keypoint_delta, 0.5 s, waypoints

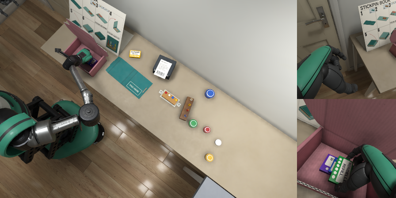R -420 1112 538, -20 97 15, 59 0 80, 50, tips 15 -1 125, 15 83 125, 6 45 62, -10 42 56, -22 42 51. L -814 933 764, 38 88 -28, -59 1 -81, 50, tips 15 -2 124, 15 -91 125, 6 -43 74, -10 -40 66, -22 -39 59. Base. Camera 1162, 0 97 23, 100 0 0

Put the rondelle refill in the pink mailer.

R500500500509501512492501488t500503500i500497500m500500500r500500500l501500500 L500500500502500504497500496t500499500i500500500m500500500r500500500l500500499 B500500500
